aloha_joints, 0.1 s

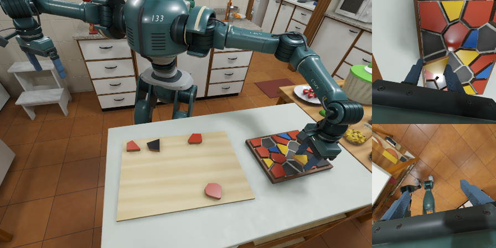R joints 108 63 -93 118 -77 98 -125, 385 -263 1082, 0 0 -100, 0 -100 0, 110. L joints 77 96 -89 69 -84 79 -94, 293 689 937, 0 -1 -100, -92 -39 0, 47. Torso joints 423. Base. Camera 792 432 1441, -68 -24 -69, -37 93 5
[1.335, 1.673, -1.551, 1.210, -1.460, 1.379, -1.648, 0.43, 1.889, 1.101, -1.630, 2.056, -1.337, 1.702, -2.175, 1.00, 0.423, 0.000, 0.000, 0.000]

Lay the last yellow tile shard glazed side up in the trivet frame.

[1.325, 1.669, -1.563, 1.211, -1.453, 1.359, -1.645, 0.40, 1.889, 1.101, -1.630, 2.056, -1.337, 1.702, -2.175, 1.00, 0.423, 0.000, 0.000, 0.000]
